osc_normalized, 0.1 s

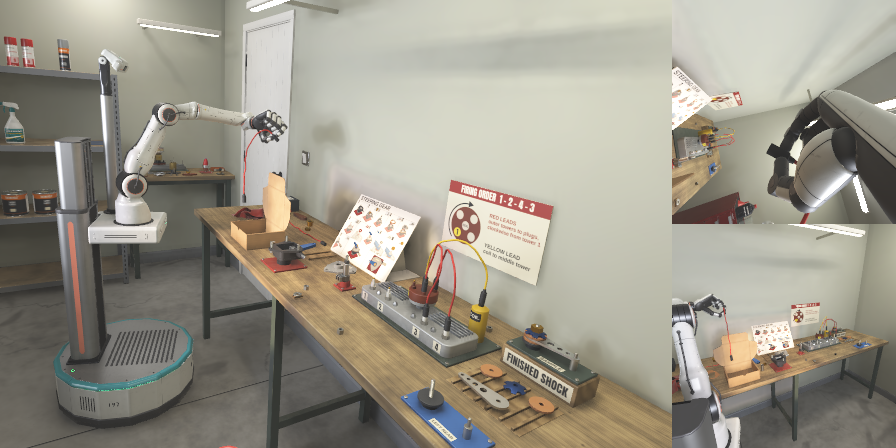R 700 -31 494, 0 -90 -44, 76 -29 58, 2, tips 26 49 154, 27 81 156, 9 64 89, -14 61 80, -31 59 72. Base. Camera 466 -2117 681, 25 93 -27, 97 -24 8

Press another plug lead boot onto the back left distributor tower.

[0.000, -0.071, -0.019, -0.023, 0.028, -0.035, 1.00, 0.000, 0.000, 0.000, 0.000, 0.000, 0.000, 0.000, 0.000, 0.000, 0.000, 0.000, 0.000, 0.000, 0.000, 0.000, 0.000, 0.000, 0.000]
